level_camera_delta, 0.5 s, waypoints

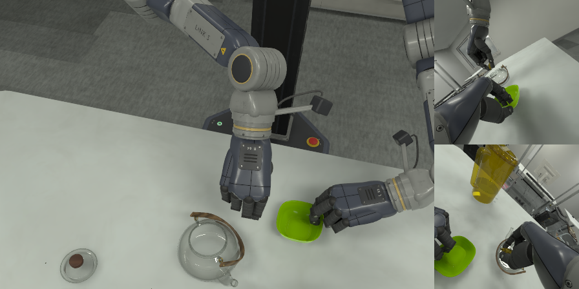R 59 636 393, 1 100 -1, -13 -1 -99, 0, tips 16 36 124, 16 57 125, 6 44 69, -10 41 61, -21 40 55. L 191 725 429, -44 89 5, 89 43 15, 0, tips 15 -39 124, 24 -53 126, 6 -54 125, -10 -43 56, -22 -42 51. Camera 756, -1 77 64, 100 1 0

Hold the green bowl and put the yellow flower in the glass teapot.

R421517470501489501500t499503499i500497499m500500500r500500500l500500500 L500500500t502486494i498506498m500508496r500501500l501500500
